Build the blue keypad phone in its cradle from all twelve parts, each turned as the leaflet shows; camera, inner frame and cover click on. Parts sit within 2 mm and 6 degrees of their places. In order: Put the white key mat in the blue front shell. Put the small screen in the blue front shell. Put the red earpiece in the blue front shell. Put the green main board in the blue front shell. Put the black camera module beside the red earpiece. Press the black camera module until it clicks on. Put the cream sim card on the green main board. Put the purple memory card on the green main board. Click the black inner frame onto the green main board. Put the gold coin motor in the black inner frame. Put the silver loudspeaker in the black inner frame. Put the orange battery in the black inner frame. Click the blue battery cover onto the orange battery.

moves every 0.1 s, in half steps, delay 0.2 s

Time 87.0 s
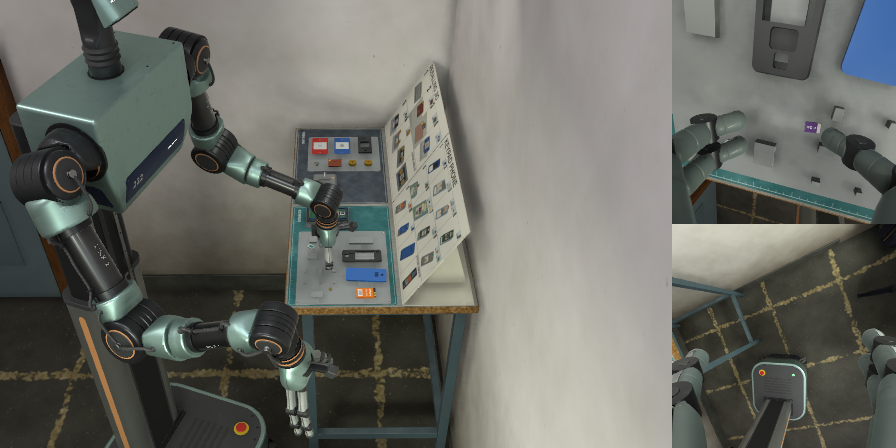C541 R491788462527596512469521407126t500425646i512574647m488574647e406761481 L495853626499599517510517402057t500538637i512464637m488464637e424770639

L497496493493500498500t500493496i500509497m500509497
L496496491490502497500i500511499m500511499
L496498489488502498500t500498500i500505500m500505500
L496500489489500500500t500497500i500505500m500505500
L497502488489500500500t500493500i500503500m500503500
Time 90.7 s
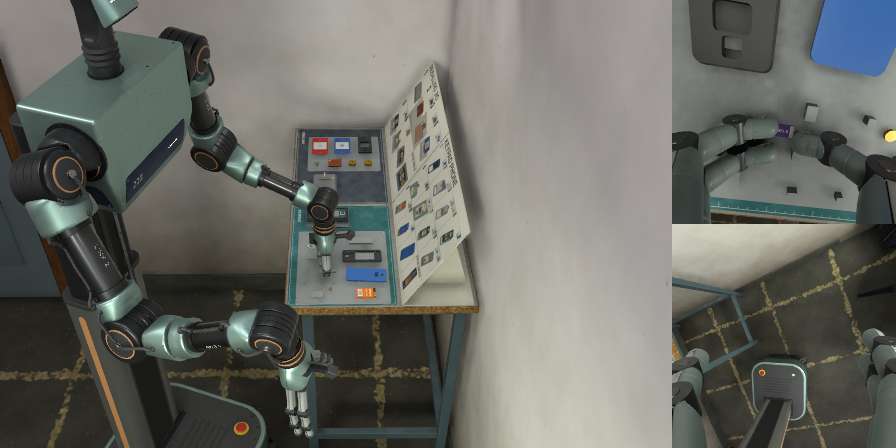C541 R491787462527596512469521407126t500425646i512574647m488574647e406761481 L494860620500600500509500400008t500514630i512487631m488489630e424770640

Li500500499m500505500
Lt500498499i500502499m500500499
Lm500499500
hold
hold
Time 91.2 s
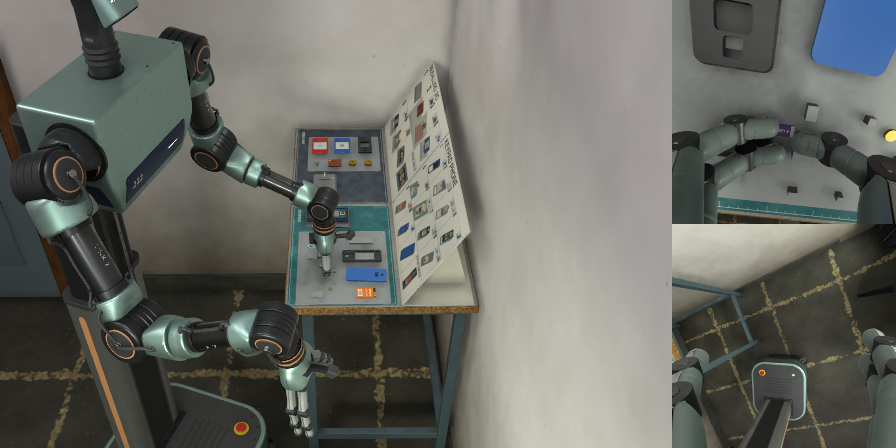C541 R491787462527596512469521407126t500425646i512574647m488574647e406761481 L494860620500600500509500400006t500514630i512488631m488493630e424770640

L498490501
L498480501500502500500
L498472507499510498500
L497470514500522500500
L497470525500540500500
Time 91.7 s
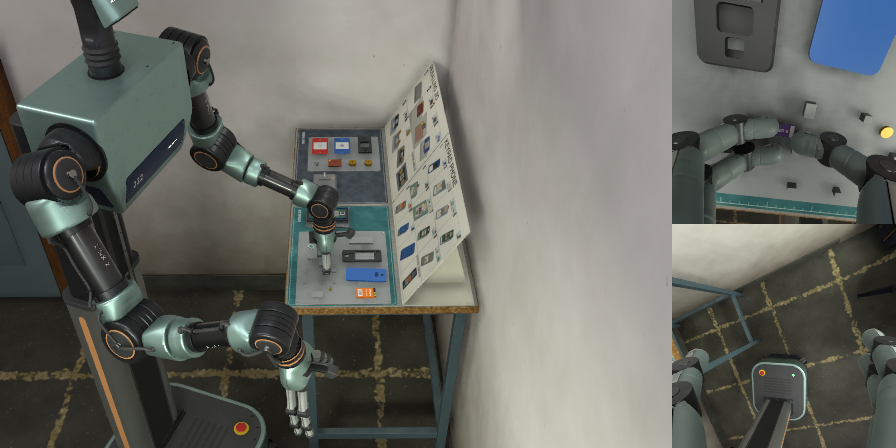C541 R491788462527596512469521407126t500425646i512574647m488574647e406761481 L494857621500600500507500400007t500514630i512488631m488492630e422769642

L497474536500556500500
L498478544500570500500
L499480546500578500500
L498484548500580500500
L498488548500582500500
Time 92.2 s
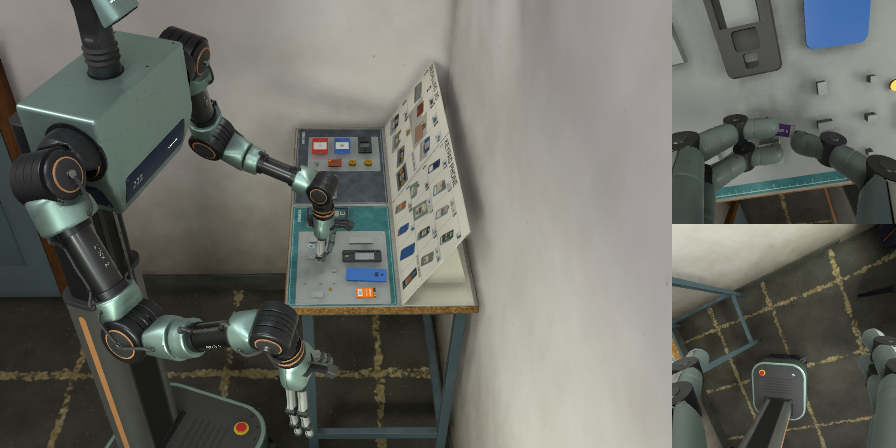C541 R491787462527596512469521407126t500425646i512574647m488574647e406761481 L494851629500600500462500408007t500514630i512488631m488492630e422766652

L497490551500584500500
L497492551500582500500
L496494549500580500500
L496494549500582500500
L498496548500582500500
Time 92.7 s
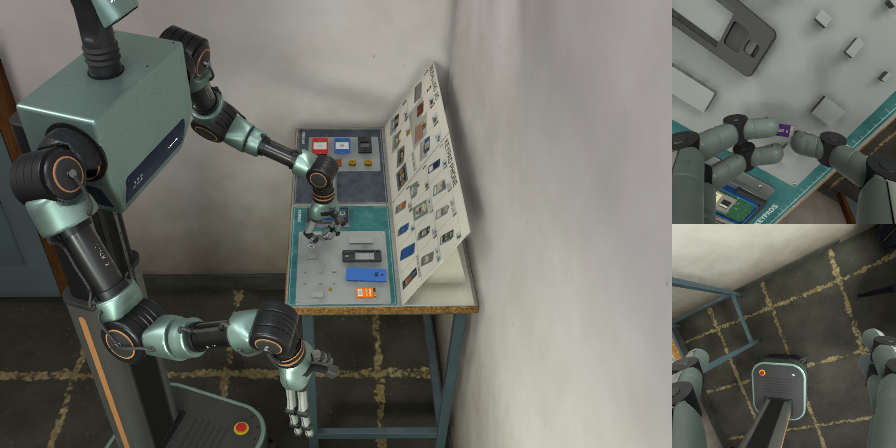C541 R491787462527596512469521407126t500425646i512574647m488574647e406761481 L494848642500600500409500459007t500514630i512488631m488492630e422759663

L498498548500582500500
L498498548499582498500
L497500551502584499500
L497502551502582499500
L498502548500582500500
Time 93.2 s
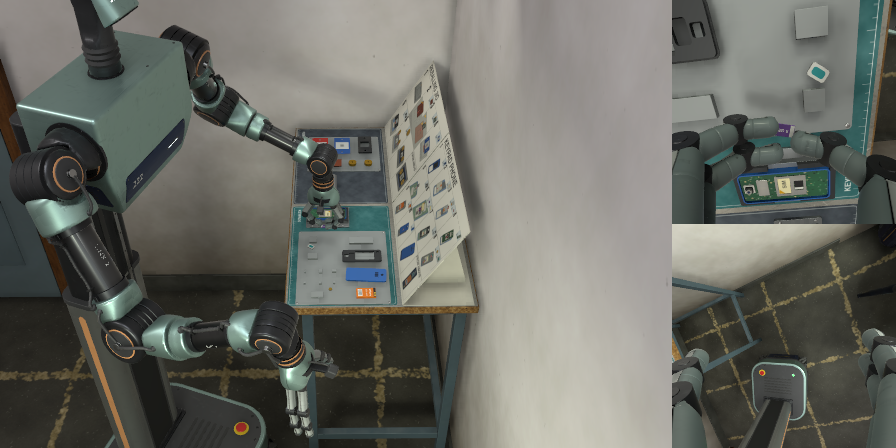C541 R491787462527596512469521407126t500425646i512574647m488574647e406761481 L493848656500600500408500539007t500514630i512488631m488492630e424753671

L498504548500584500500
L498508548500582500500
L495510543500572500500
L497508536502562499500
L498508527501550497500
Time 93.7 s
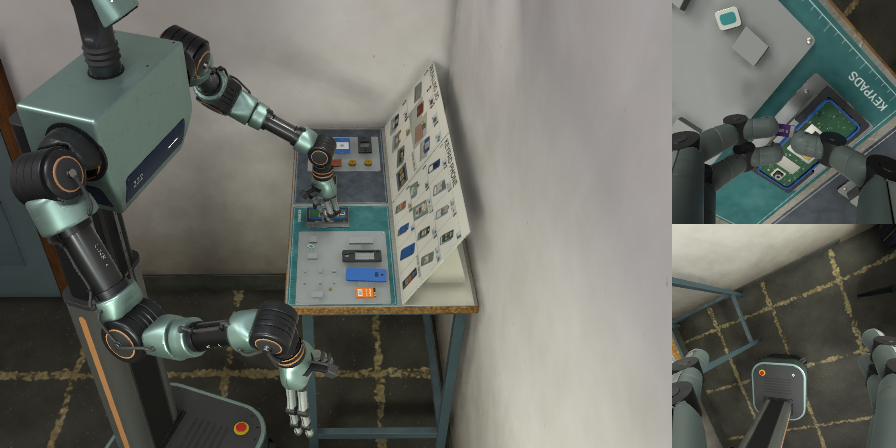C541 R491787462527596512469521407126t500425646i512574647m488574647e406761481 L493850669500600500456500590007t500514630i512488631m488492630e426750675

L497508520499538498500
L498510516500528500500
L498510512500520500500
L499510507500512500500
L497510503502508499500
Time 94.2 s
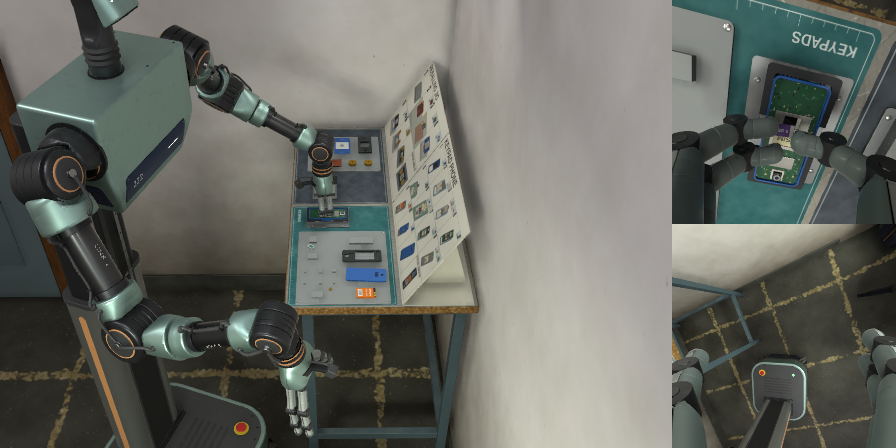C541 R491787462527596512469521407126t500425646i512574647m488574647e406761481 L493853674501600500488501599007t500514630i512488631m488492630e427750675

hold
hold
L498498501500500500500
hold
hold
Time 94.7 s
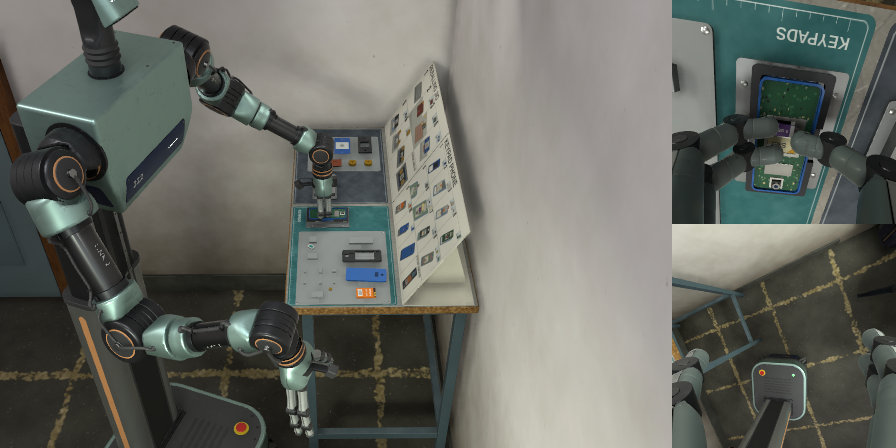C541 R491787462527596512469521407126t500425646i512574647m488574647e406761481 L493855675501600500492500600007t500514630i512488631m488492630e427751674

hold
L497498499
L497500499
L496502500
L498502501
hold
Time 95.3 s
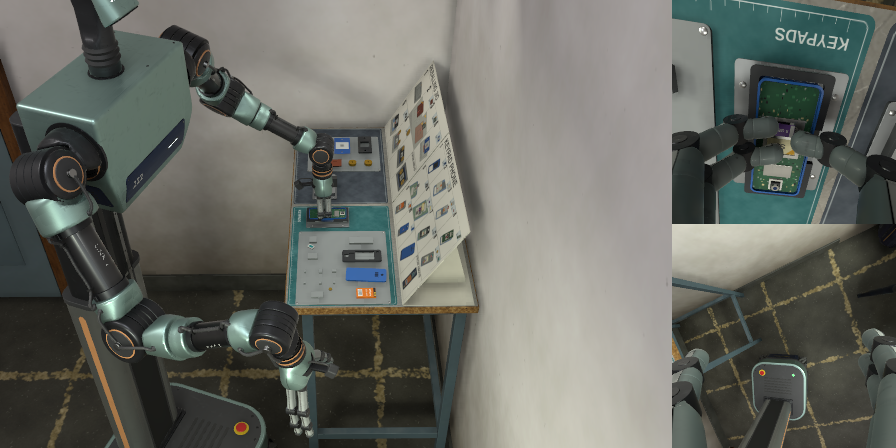C541 R491787462527596512469521407126t500425646i512574647m488574647e406761481 L493856675500600500492500600007t500514630i512488631m488492630e427751673

hold
hold
L497498499500498500500
L497496499
L499496498
L499498498
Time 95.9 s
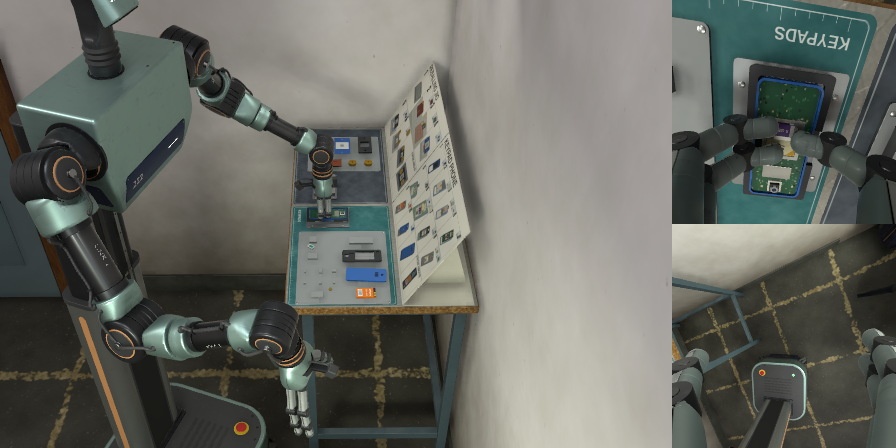C541 R491787462527596512469521407126t500425646i512574647m488574647e406761481 L493856675500600500491500600007t500514630i512488631m488492630e427751673

hold
L497500499
hold
hold
hold
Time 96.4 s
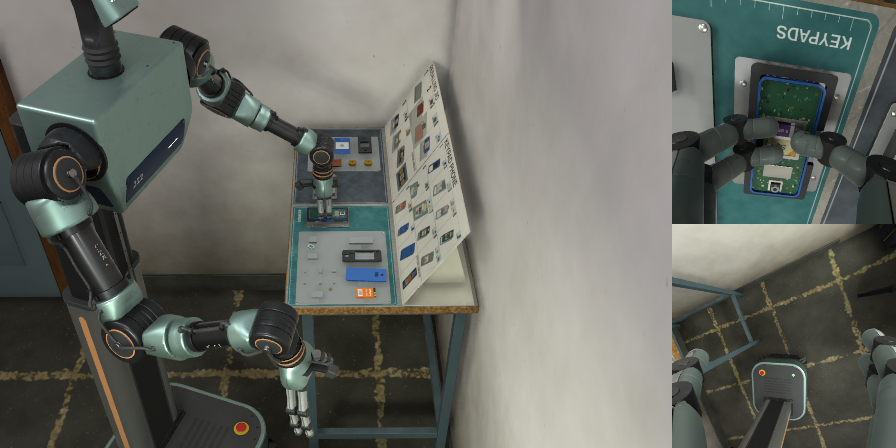C541 R491787462527596512469521407126t500425646i512574647m488574647e406761481 L493856675500600500491500600007t500514630i512488631m488492630e428751673

hold
L496496500
hold
hold
L497498499
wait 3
L500498500
hold
hold
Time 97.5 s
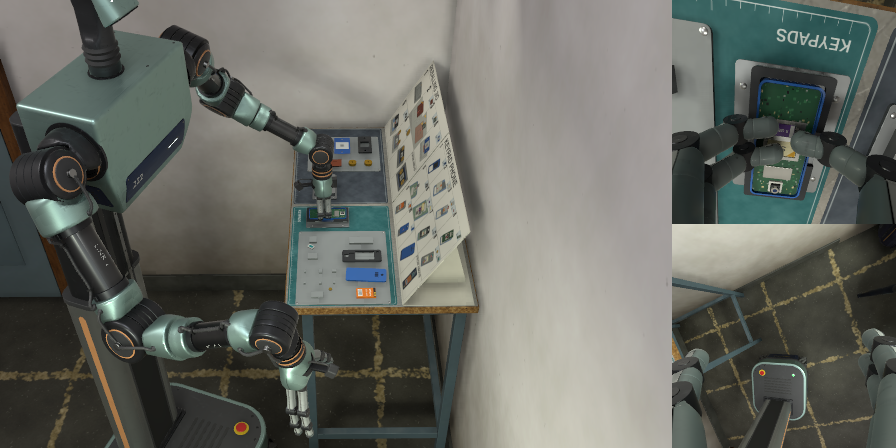C541 R491787462527596512469521407126t500425646i512574647m488574647e406761481 L493856675500600500491500600007t500514630i512488631m488492630e427751673

L497498499
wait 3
Lt500499500
Li500501500
Lt500501500i500499500m500499500
Lt500502500i500497500m500497500
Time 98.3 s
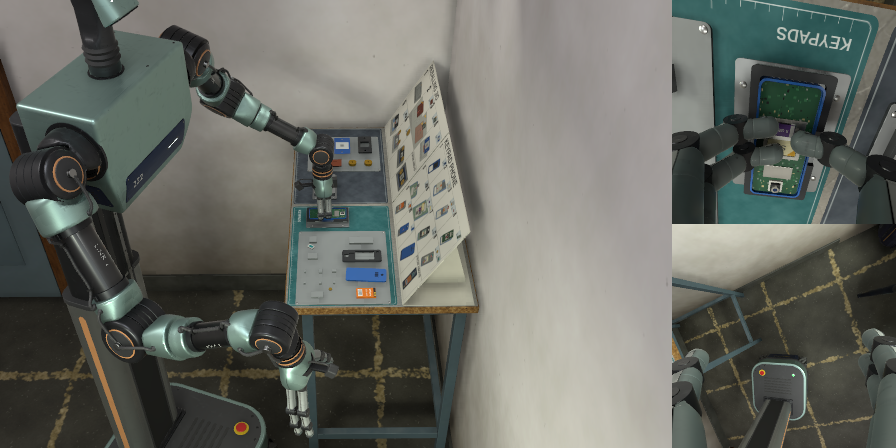C541 R491787462527596512469521407126t500425646i512574647m488574647e406761481 L493856675500600500491500600007t500514630i512488631m488492630e427751673

Lt500503500
Lt500501500i500499500m500495500
hold
hold
hold
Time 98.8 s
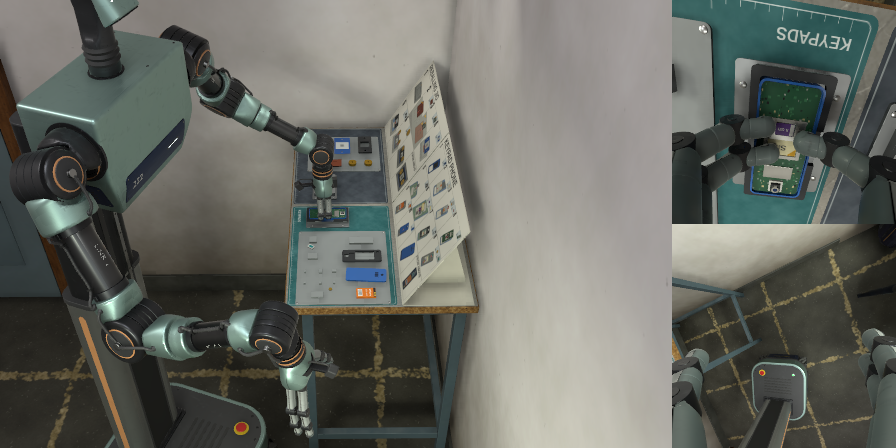C541 R491787462527596512469521407126t500425646i512574647m488574647e406761481 L493856675500600500491500600012t500516630i512486631m488488630e427751673

hold
L499488498t500508500i500492500m500492500
L502478493t500515500i500484500m500483500
L510472481500502500500t500516501i500484500m500484500
L518472465
L534476439500504500500m500495500
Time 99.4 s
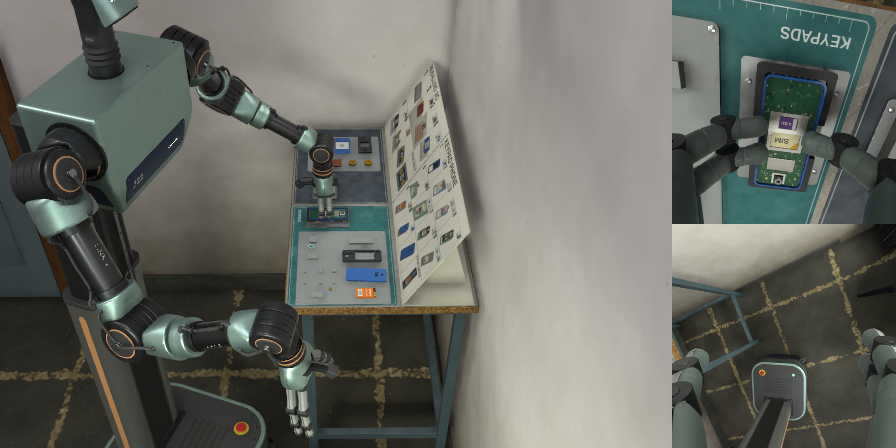C541 R491787462527596512469521407126t500425646i512574647m488574647e406761481 L495852672500600500492500600040t500530630i512472631m488472630e427750674

L547480417500506500500
L557486400500506500500
L561492394500506500500t500499499
L559500399500506500500
L555504405500506500500
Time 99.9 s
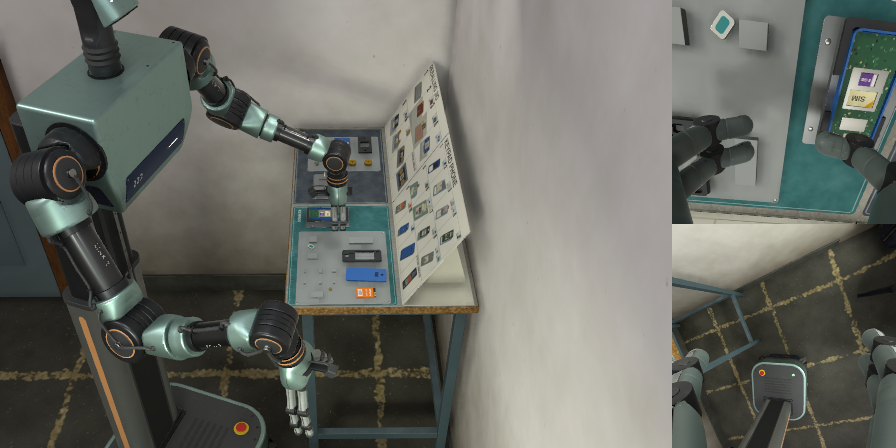C541 R491787462527596512469521407126t500425646i512574647m488574647e406761481 L508849649500600500496500600046t500533630i512469631m488469630e434759662

L544510422500504500500
L532512440500504500500
L523512456
L517514467
L510516481
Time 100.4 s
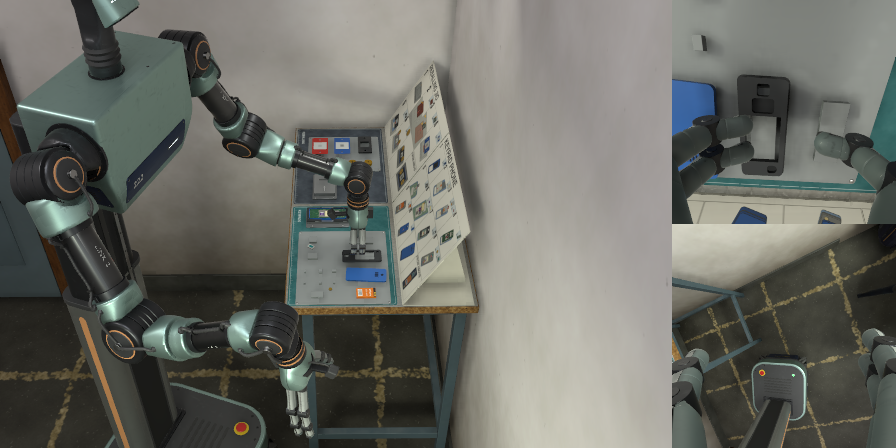C541 R491788462527596512469521407126t500425646i512574647m488574647e406761481 L518852633500600500500500600046t500532630i512469631m488469630e445764643

L504514490502502499500
L500508496
L499500498499500498500
L498498501
hold
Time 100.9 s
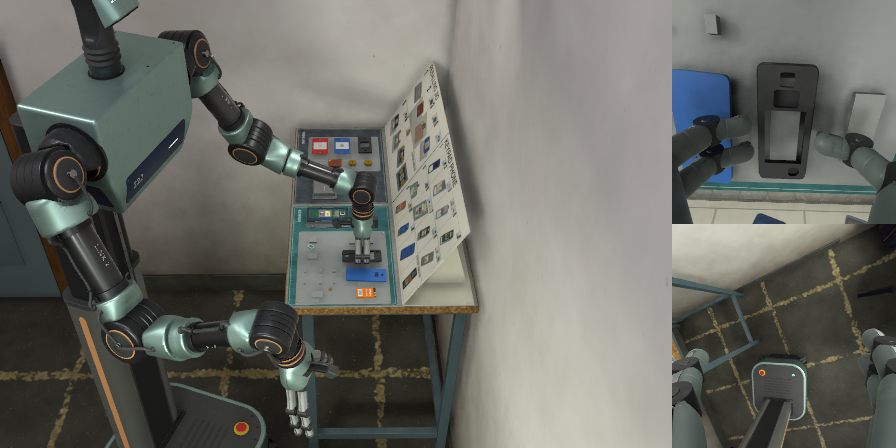C541 R491788462527596512469521407126t500425646i512574647m488574647e406761481 L520855629500600500501500600046t500532630i512469631m488469630e447764639

hold
L498500501
L500502500
L500504500
L498506501
L498508501
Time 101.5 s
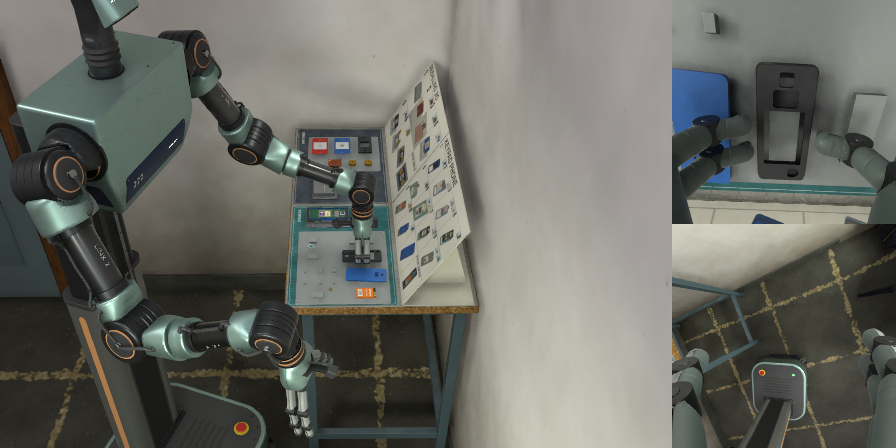C541 R491787462527596512469521407126t500425646i512574647m488574647e406761481 L520856630500600500500500600046t500532630i512469631m488469630e448764638

L497506499
L497502499
hold
hold
Lt500498500i500505500m500504500
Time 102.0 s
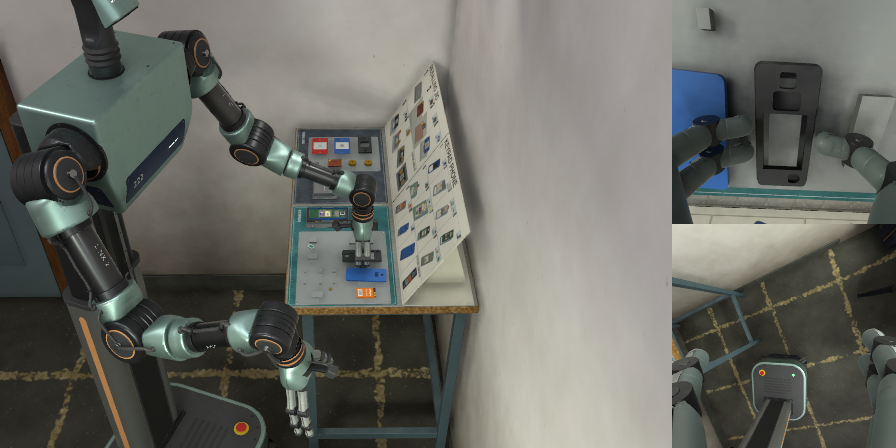C541 R491787462527596512469521407126t500425646i512574647m488574647e406761481 L520857630500600500500500600046t500532630i512469631m488469630e448764638

Lt500497500m500505500
Lt500493500i500505500m500505500
Li500505500m500505500
Li500505500m500505500
Lt500499499i500502499m500502499
Lt500499498
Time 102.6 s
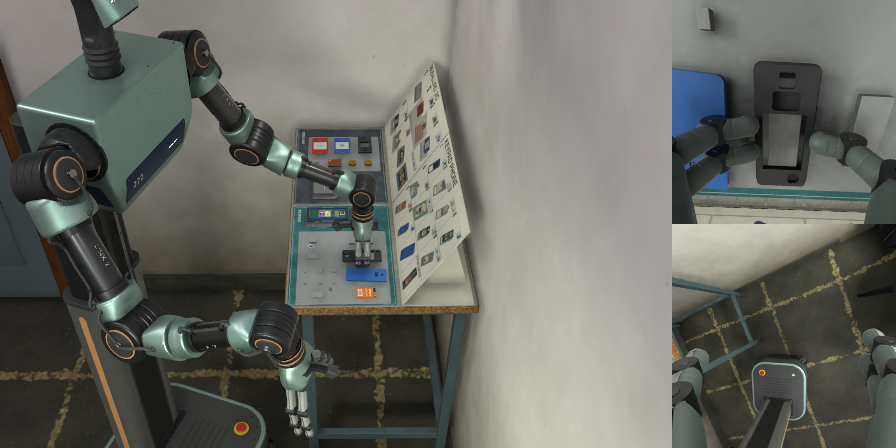C541 R491787462527596512469521407126t500425646i512574647m488574647e406761481 L520857630500600500500500600038t500528631i512474632m488474631e448764638

hold
hold
hold
L498488501
L496480501500498500500
L494476507500488500500
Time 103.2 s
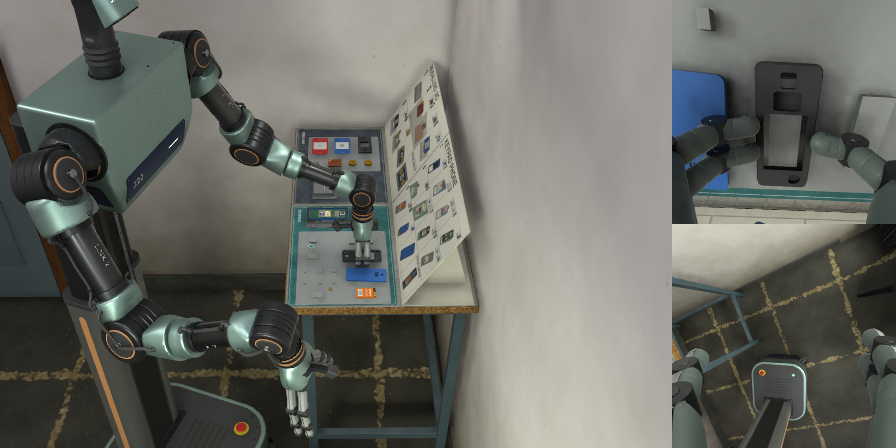C541 R491787462527596512469521407126t500425646i512574647m488574647e406761481 L520857630500600500500500600038t500529629i512474631m488474630e448764638

L492476512500476500500
L488476520500460500500
L483480528500446500500
L480482536500432500500
L477486539500422500500
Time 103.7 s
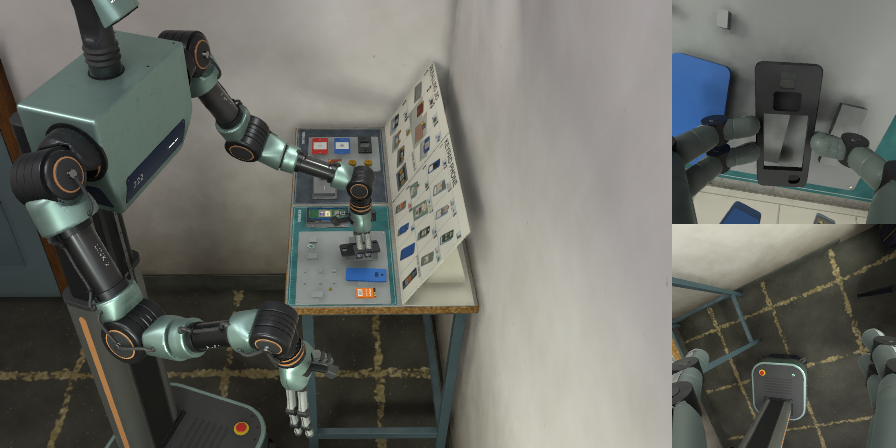C541 R491787462527596512469521407126t500425646i512574647m488574647e406761481 L518851634500600500473500596038t500529629i512474631m488474630e444764644

L476488542500418500500
L475490540498420501500
L478490541498418501500
L478492541500418500500
L476494542500418500500
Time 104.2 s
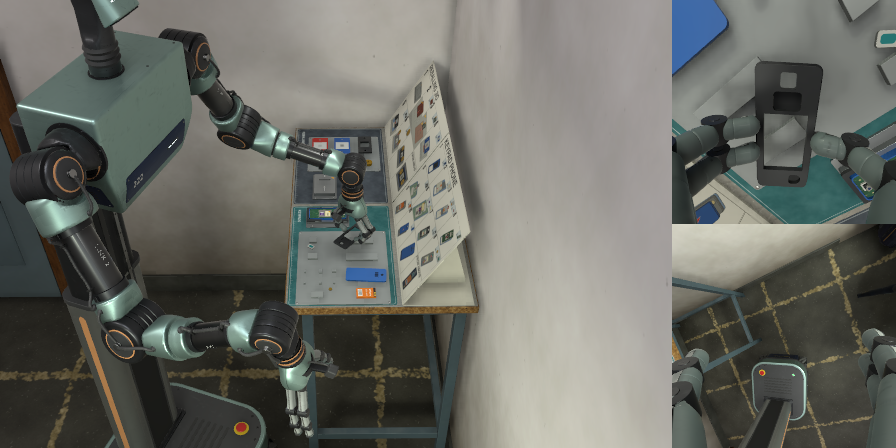C541 R491787462527596512469521407126t500425646i512574647m488574647e406761481 L512848645500600500412500548038t500529629i512474631m488474630e438761655

L473496541501416502500
L477496539500418500500
L477498539500418500500
L476500542500418500500
L478500541500420500500
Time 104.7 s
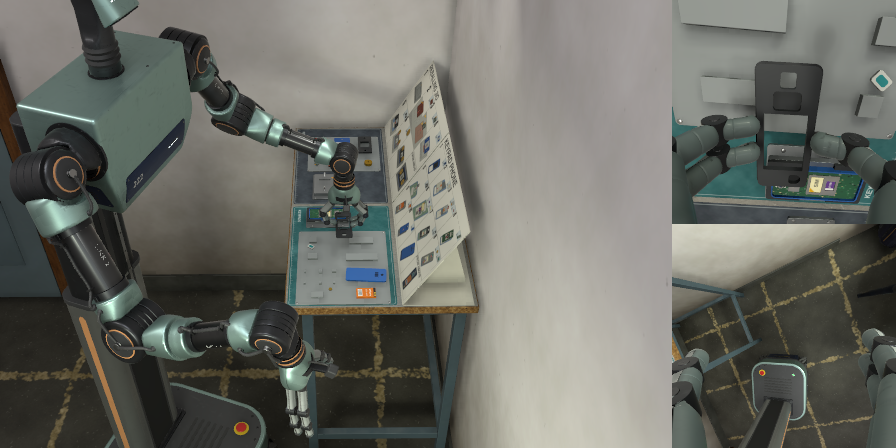C541 R491787462527596512469521407126t500425646i512574647m488574647e406761481 L506848656500600500403500475038t500529629i512474631m488474630e434757664

L476500542500418500500
L475500540500418500500
L475502540503418501500
L477504539503420501500
L477506535500428500500
